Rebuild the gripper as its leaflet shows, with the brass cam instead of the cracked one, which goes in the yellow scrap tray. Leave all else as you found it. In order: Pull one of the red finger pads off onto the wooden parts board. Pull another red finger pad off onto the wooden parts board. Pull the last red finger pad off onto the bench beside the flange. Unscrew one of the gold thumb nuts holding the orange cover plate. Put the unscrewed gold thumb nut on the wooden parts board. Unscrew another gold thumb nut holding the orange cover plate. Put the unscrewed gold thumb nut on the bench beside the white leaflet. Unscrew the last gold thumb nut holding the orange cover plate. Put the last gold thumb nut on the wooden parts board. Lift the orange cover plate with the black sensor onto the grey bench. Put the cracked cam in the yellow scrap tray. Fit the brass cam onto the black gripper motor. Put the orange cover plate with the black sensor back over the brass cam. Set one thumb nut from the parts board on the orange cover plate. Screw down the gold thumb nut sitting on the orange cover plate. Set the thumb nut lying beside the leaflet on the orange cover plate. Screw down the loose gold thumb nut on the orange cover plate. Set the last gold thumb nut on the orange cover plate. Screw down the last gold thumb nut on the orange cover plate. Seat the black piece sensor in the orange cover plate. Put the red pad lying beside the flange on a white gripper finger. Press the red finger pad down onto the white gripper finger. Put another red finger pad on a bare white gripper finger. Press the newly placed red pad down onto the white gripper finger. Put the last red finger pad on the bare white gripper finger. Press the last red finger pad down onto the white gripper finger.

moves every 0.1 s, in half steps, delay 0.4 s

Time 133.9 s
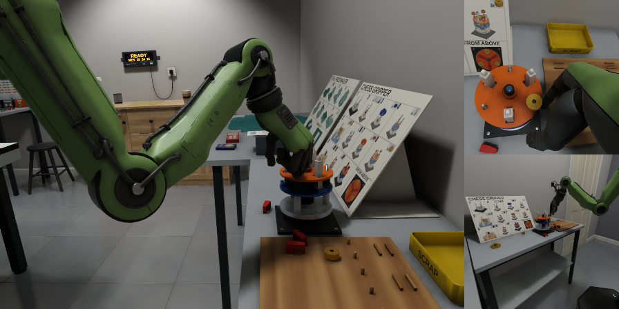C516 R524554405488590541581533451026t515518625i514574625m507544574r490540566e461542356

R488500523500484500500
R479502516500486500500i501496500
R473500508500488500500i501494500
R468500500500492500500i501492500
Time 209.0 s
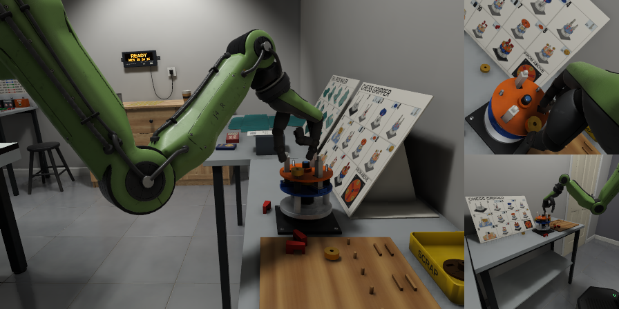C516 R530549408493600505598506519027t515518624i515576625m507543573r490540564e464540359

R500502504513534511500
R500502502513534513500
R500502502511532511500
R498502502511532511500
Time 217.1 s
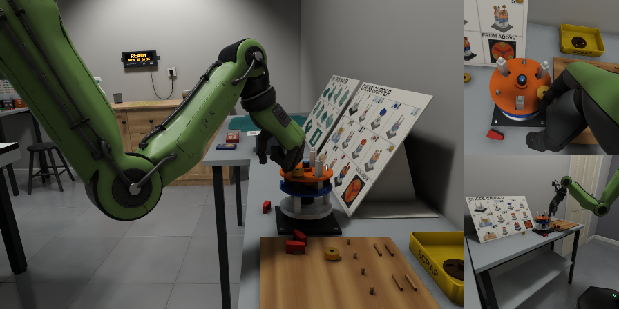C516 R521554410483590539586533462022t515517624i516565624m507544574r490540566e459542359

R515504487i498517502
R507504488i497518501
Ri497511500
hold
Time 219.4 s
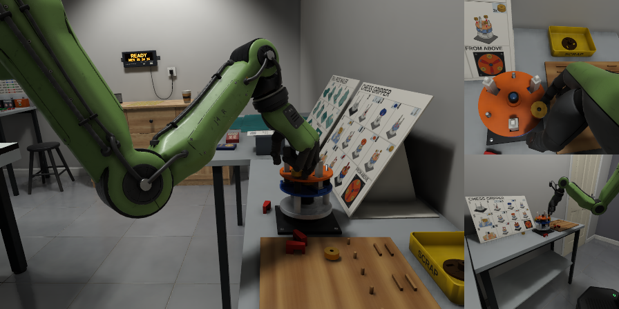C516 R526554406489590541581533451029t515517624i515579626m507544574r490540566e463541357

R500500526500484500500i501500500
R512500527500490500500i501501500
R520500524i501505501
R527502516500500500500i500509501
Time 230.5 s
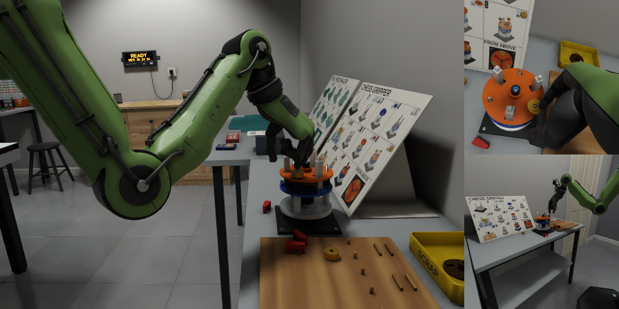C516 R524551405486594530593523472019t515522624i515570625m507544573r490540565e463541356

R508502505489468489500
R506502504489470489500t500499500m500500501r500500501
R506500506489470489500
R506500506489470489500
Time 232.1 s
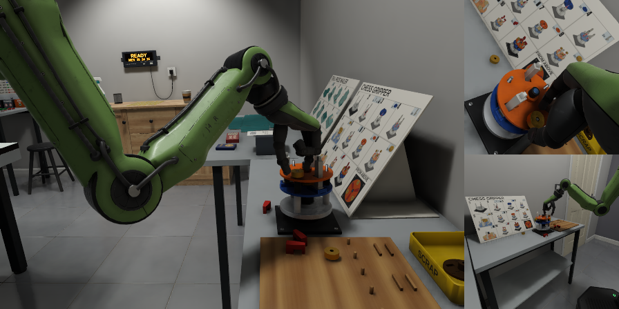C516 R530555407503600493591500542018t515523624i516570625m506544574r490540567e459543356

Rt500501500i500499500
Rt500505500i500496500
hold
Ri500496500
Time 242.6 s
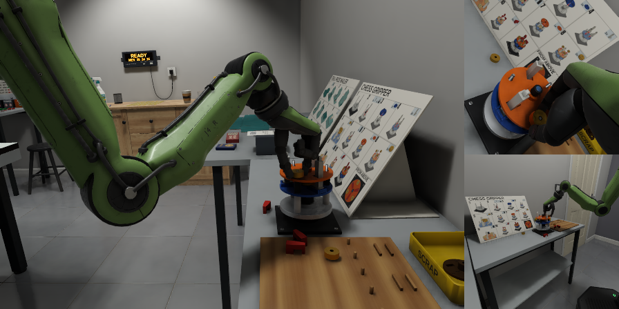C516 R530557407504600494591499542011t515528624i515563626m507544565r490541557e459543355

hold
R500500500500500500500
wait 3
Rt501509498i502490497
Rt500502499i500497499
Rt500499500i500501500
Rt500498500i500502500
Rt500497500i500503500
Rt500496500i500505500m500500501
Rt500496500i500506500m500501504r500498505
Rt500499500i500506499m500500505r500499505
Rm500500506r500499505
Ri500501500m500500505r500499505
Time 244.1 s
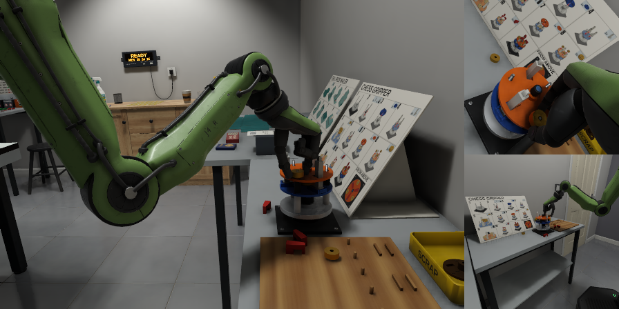C516 R530557407504600494591499542015t516525624i515566626m506545563r490544555e459543355

R500496500i500499500m500499505r500499505
R500486500i500498500m500500502r500499504
R500470500500502500500i500498500m500500502
R502456502m500500502r500499501
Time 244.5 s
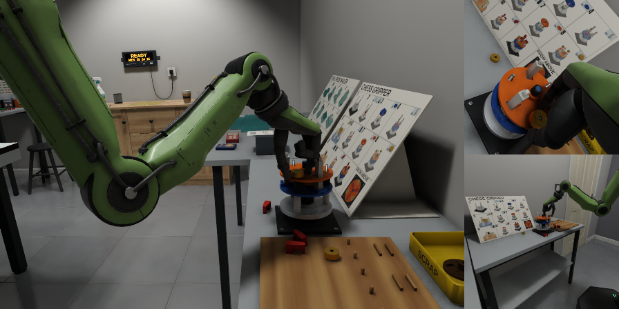C516 R530557407504600494591499542021t515522624i515572625m506545568r490542560e459543355

R505444508500502500500
R516438531502498502500
R526444558504492502500
R536480581504484502500m500500501
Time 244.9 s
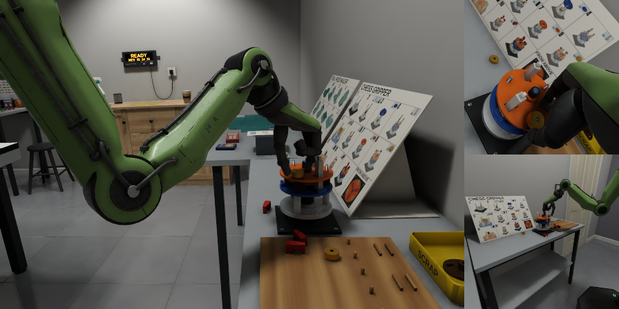C516 R530554407503600494591499541020t515523624i515571625m506544572r490541565e460542356

R541518593502480502500
R543538596502480502500
R543544596502480500500
R543546596502482498500
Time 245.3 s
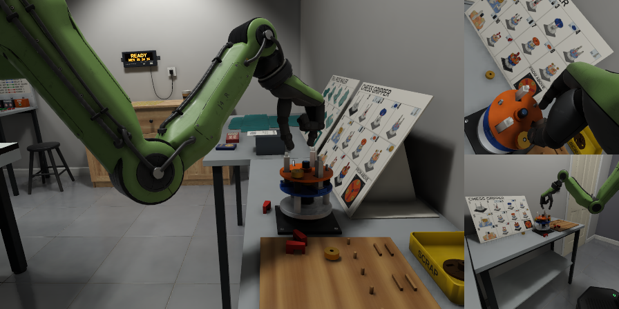C516 R533542413503600495590500543019t515523624i515571625m506544574r490540566e467538365

R539552593502482498500
R534566581500486498500
R527582564500488498500
R519594542
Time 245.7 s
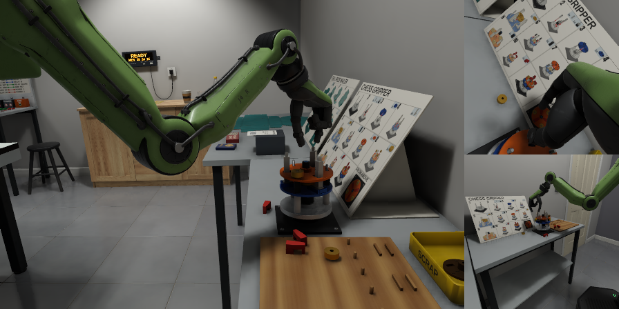C516 R544549435501600497582501557019t515523624i515571625m506544574r490540566e472530383

R508598521502498498500
R502584506
R500560502
R500530500
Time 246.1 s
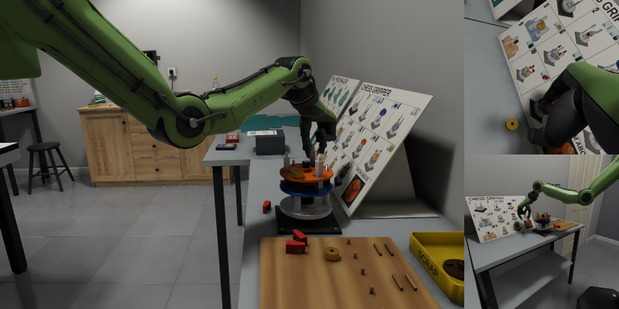C516 R550561450502600496576501565019t515523624i515571625m506544574r490540566e476524389

hold
R500502498
hold
R500502498
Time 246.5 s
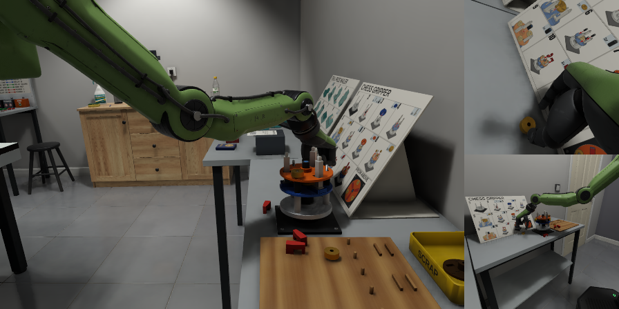C516 R551578453502600497576501566019t515523624i515571625m506544574r490540566e477522391

R500508498
R502516498
R502524500
R500526500
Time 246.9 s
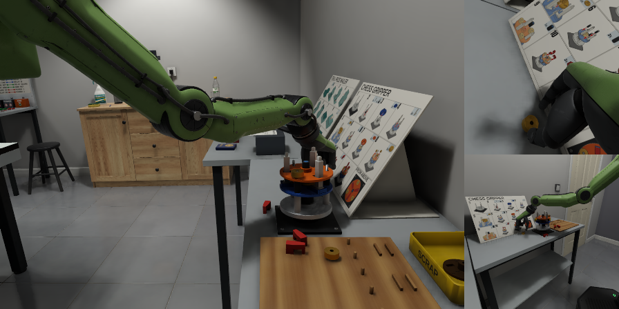C516 R551579452502600497576500565019t515523624i515571625m506544574r490540566e477522391

R498522500
R500516500
hold
R500502500
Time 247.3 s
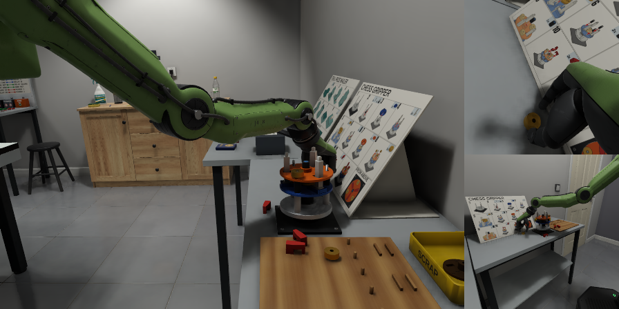C516 R552583452502600497576500565019t515523624i515571625m506544574r490540566e477522391

hold
hold
Rt500504500i500495500
hold
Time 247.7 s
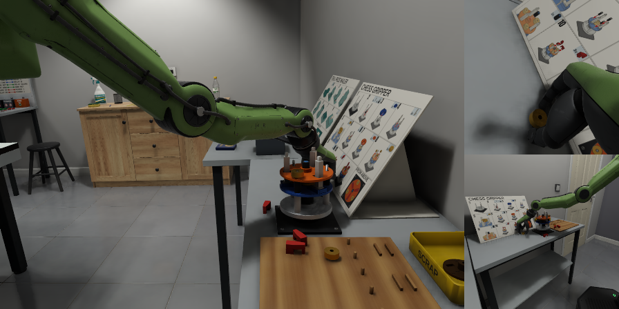C516 R552586452502600497576500565019t515523624i515571625m506544574r490540566e478521392

Rt500504500i500495500
Rt500504500i500495500
Ri500495500
Rt499504500i499500500
Rt499502499i500496499m500500499
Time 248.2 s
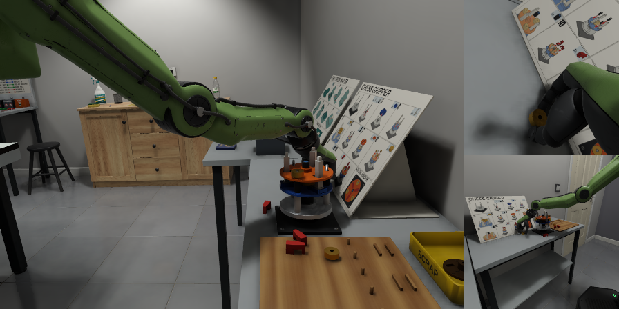C516 R552586452502600497576500565014t516526624i515567625m506544574r490540566e478521392

Rt500507498i501492497m500500497r500500498
Rt501510497i502487496r500500497
Ri502489497m500500497
Rt502511497m500500497r500500497
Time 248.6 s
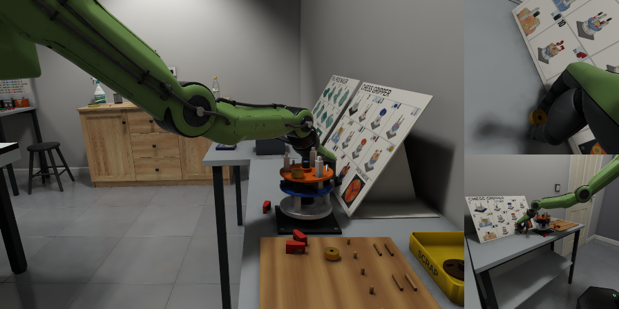C516 R552586452502600497576500565011t515528625i515565626m506544575r490540566e478521392

Rm500500497r500500497
R500498500m500500497
R500492500m500500497r500500497
R500482500
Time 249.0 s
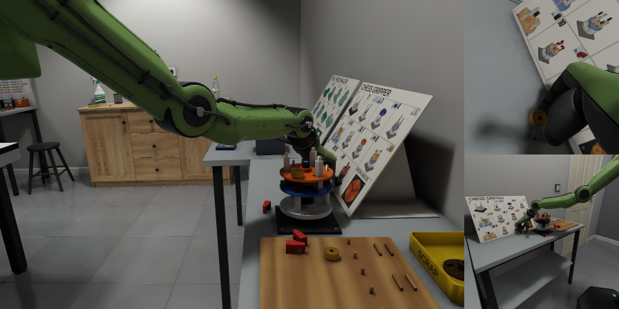C516 R552586452502600497576500565010t515528624i516563625m506544571r490540563e478521392

R498466498m500500497r500501497
R496448496
R491430487m500500497
R484416477500502500500m500500497r500501499
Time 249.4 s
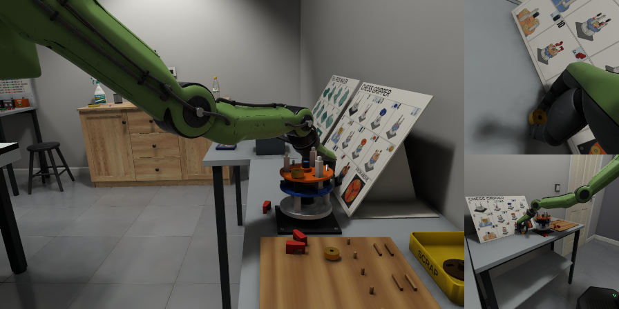C516 R552585452502600497576500565010t515529624i516563625m506544567r490540559e478521392

R471418462500504500500
R462426449502508502500
R455436438500510502500m500501500r500501499
R451444434500508502500
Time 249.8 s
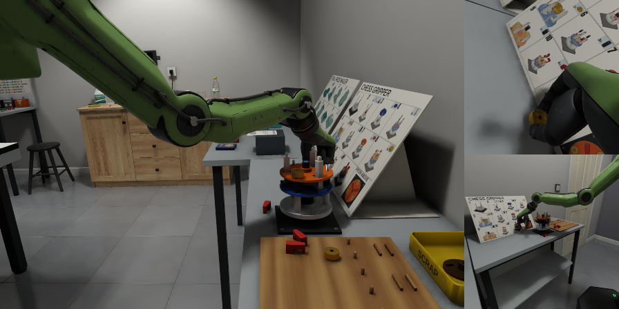C516 R550573450503600497576500565010t515529624i516563625m507544564r490541557e475524390

R449448434498508502500
R453454436498508502500
R462472447498508500500
R473494462
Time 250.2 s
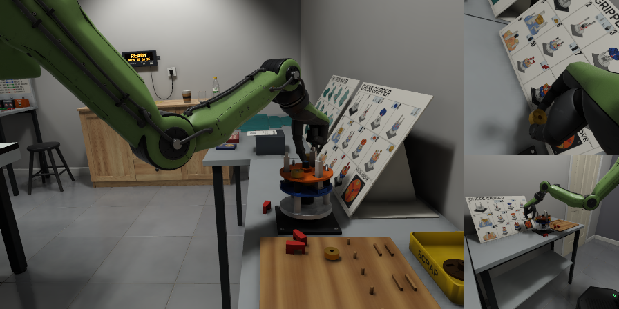C516 R542558439503600498579499561010t515529624i516563625m507545563r490542556e469532383

R485512481
R494518496500502502500
R500514500
hold
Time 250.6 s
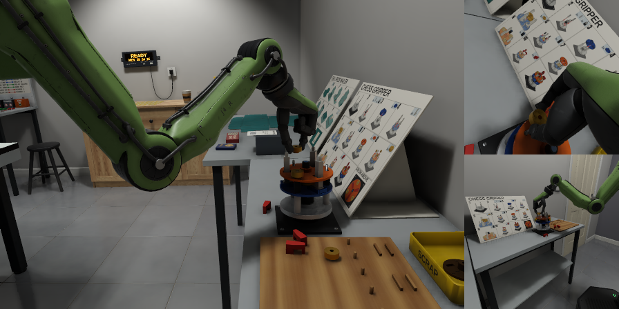C516 R532550426503600497583499556010t515529624i516563625m507545563r490543556e463539373

hold
R500500500
R500504500498498500500
R500510500
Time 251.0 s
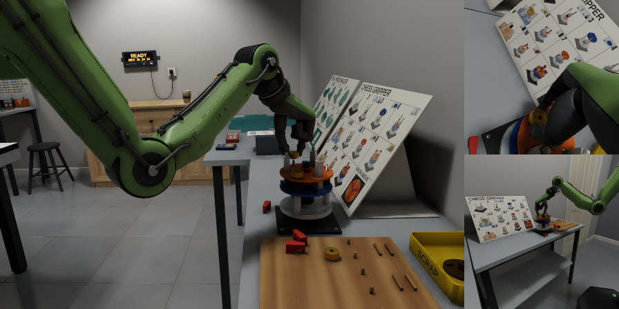C516 R532553426502600497583500556010t515529624i516563625m507545563r490543556e462539372

R500512500500498498500
R500512500500498498500
R500508500
R500506500
R500504500
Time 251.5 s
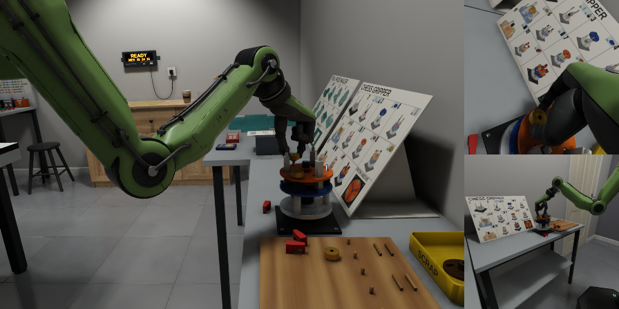C516 R532554425502600496583500556010t515529624i516563625m507545563r490543556e461539372

hold
hold
R500502500t501508498i500492498
Rt500503499i500497499
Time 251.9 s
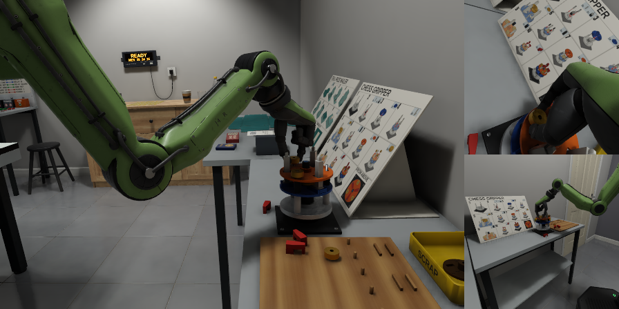C516 R532556426503600496582500557010t516529624i516563625m507545563r490543556e460540371

R500500500t500499500i500501500
R500494500t500498500i501502500
R500478500t500497500i500503500
R500460500t500496500i500504500
R498450498t500488500i500513500m500499505r500498504
R498452498498498500500t500480500i500520500m500498507r500497506
R498470496490490501500i500518500m500498507r500498508
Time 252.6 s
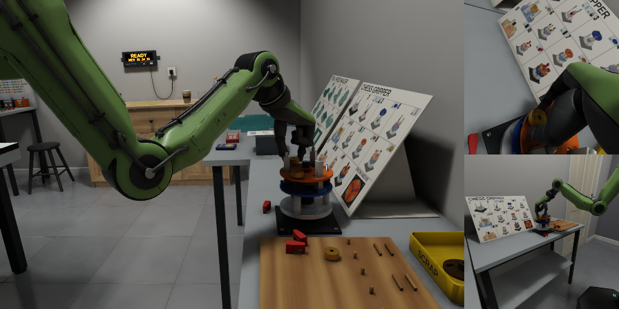C516 R532555425503600496582500557013t516527624i516566625m507545563r490543556e461540371

R498488494482482503500m500500506
R496500494478476504500m500500504r500500504
R494502494478474502500m500500503
R493504491478474502500r500500502
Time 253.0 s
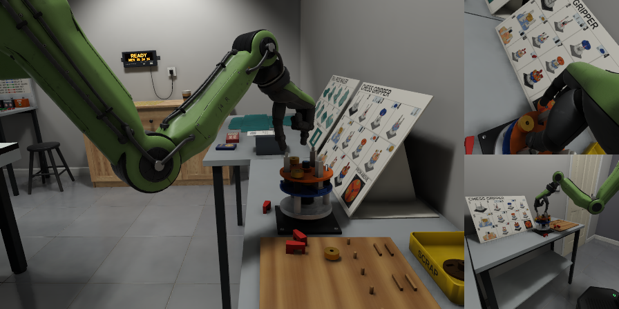C516 R531546425503600495581500558035t516512624i516582626m507544568r490540560e464538373

R495508492480474504500
R496520494486480503500
R498532496492488501500
R498538496
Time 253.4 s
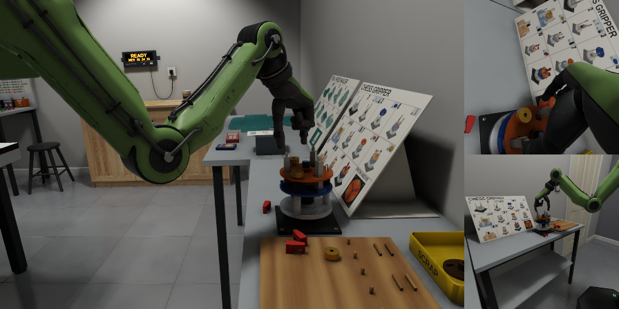C516 R531546423503598480570512570045t516505624i515588625m507543573r490540565e467536376

R498538498
R500524500500500500500
R500510500
hold
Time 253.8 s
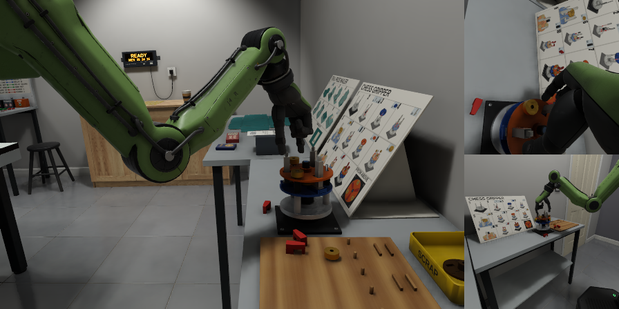C516 R530550421505596472561520577045t516505624i515588625m507543574r490540566e467535377

hold
R499498488500506500500
R496500474500510500500
R488500471500510500500
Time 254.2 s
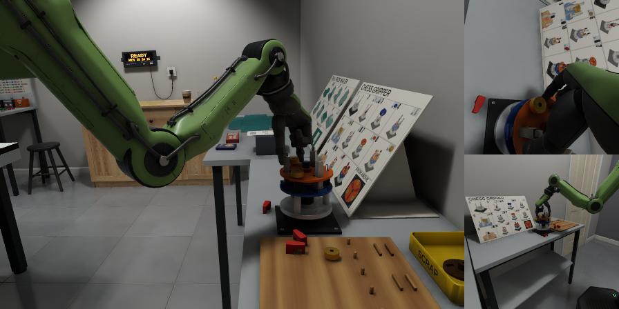C516 R530555421505596471560520577045t516505624i515588625m507543574r490540566e465537376

R480500474
R475500482i500497500
R471500490498496502500i501495501
R470500502498492502500i502492501
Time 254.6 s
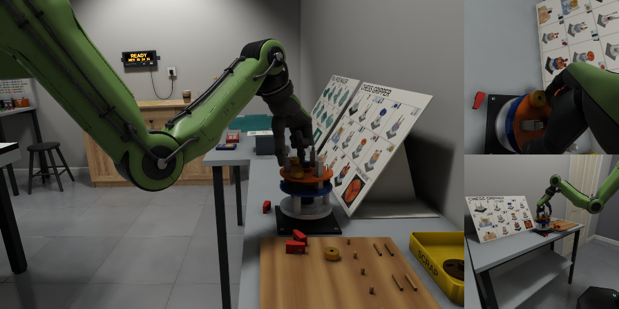C516 R529555418504596471564520574046t516505624i515590625m507543574r490540566e465538374

R469500512500486502500i504490502
R474502526500484502500i505494501
R487504533500484502500
R504504530500488502500i503504500
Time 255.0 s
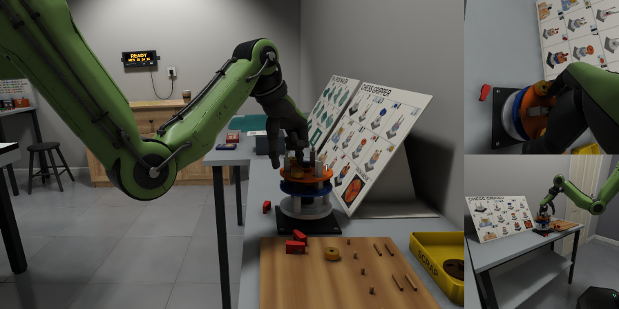C516 R526554414503596471565520574048t515505624i511593624m507543574r490540566e462540370

R514502523500492500500i501505500
R521498518500498500500i499507500
R525498512500502500500i499509500
R530498502500508498500i499510499
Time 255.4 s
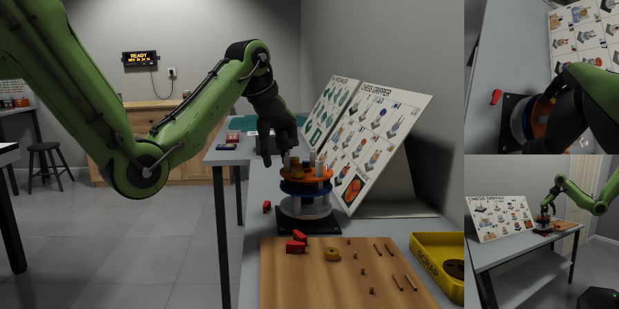C516 R522555419506596471557520579042t516505624i517582626m507543574r490540566e459540373

R531500490500512498500i498509499
R520502479500514500500i497504499
R506500474500512500500i497500500
R494498475500510500500i497497500
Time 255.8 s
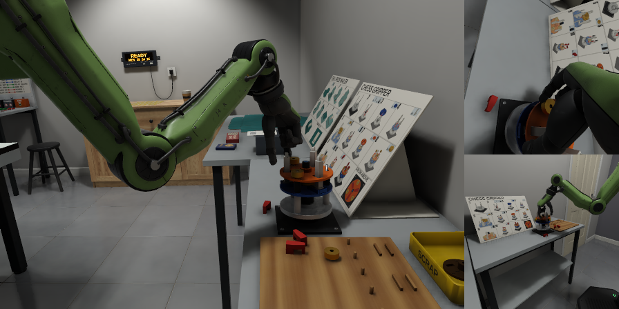C516 R525554422506596471556521580044t516506624i519586626m507543574r490540566e462538376

R486498479500508500500i498495500
R479500482500502500500i500493501
R475500486500496500500i501491501
R470500498500492500500i503489502
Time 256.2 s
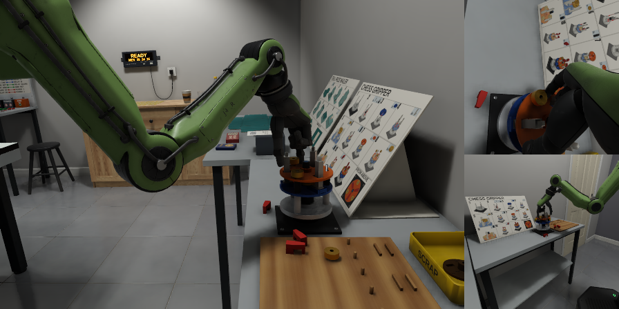C516 R529555418503596471563520575048t516505624i515594625m507543574r490540566e464538374

R467500510500488502500i504487502
R472502524498484502500i505490501
R487502533498484502500i504498500
R506502531500488500500i501502500
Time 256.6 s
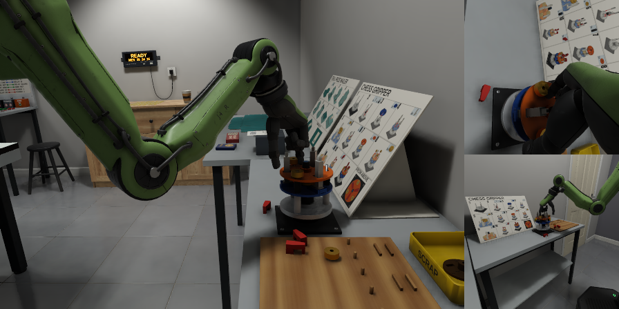C516 R526554414504596471565520574048t515505624i511595624m507543574r490540566e462540370

R514502523500492500500i499505500
R519500515500498500500i498508500
R525498510500504500500i498511500
R532498502500508498500i497513499
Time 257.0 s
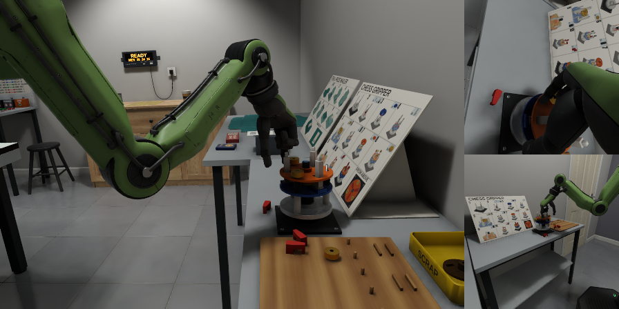C516 R522555419506596471557520580041t516505624i517580626m507543574r490540566e460540374

R533500490500512498500i496511499
R522502478500514500500i496505499
R506500472500514500500i499499500
R494498475500510498500i501496500
